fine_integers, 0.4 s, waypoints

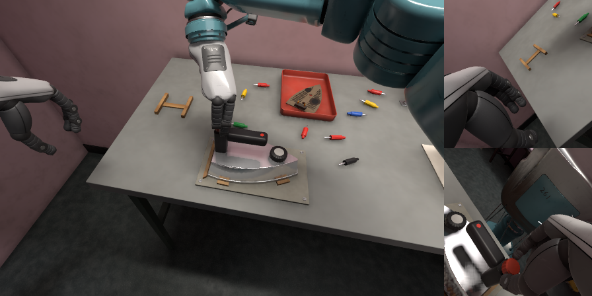R 500 -36 931, 0 0 -100, -100 -3 0, 15, tips 15 26 124, 15 68 125, 6 44 74. L 485 245 940, 0 0 -100, -94 33 0, 38, tips 15 -20 124, 23 -73 125, 6 -73 126. Base. Camera 211 -8 1208, 63 -7 -77, -10 -99 0
49982,-3642,93065,-22573,21828,19,1489,1523,2595,12419,1531,6807,12543,645,4362,7409,48474,24541,94032,-18179,25556,3,3793,1500,-2012,12411,2333,-7269,12544,618,-7341,12557,0,0,0

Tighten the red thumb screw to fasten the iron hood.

49959,-3635,92877,-22187,22302,-69,1037,1522,2893,12380,1534,6145,12546,641,4360,7418,48478,24539,94020,-18178,25558,3,3816,1518,-2019,12413,2337,-7272,12542,550,-7306,12555,-12,-11,0
